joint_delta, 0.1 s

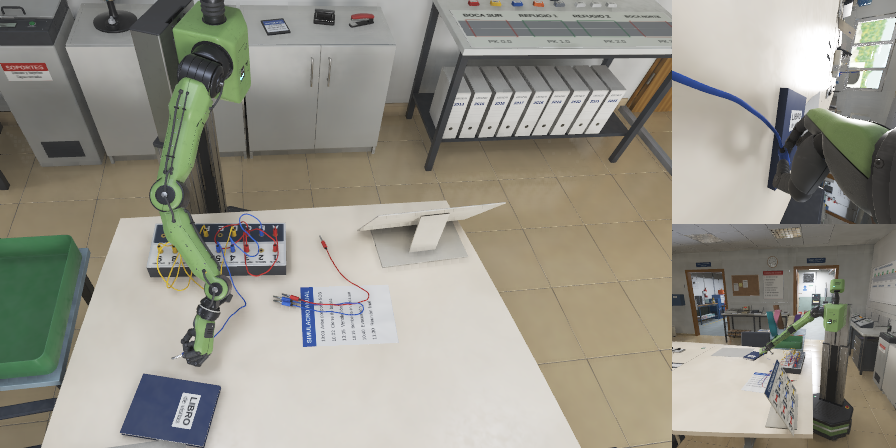R joints -9 52 52 -56 33, 190 -746 51, -66 -41 -63, 62 -77 -15, 3, tips 18 33 106, 19 58 108, 6 45 63, -10 43 56. Torso joints 761. Base. Camera 630 -1222 1358, -8 63 -77, 97 22 8

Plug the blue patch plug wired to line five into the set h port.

R457519517667439497t501509496i501491495m500500500r500500500 B500500500
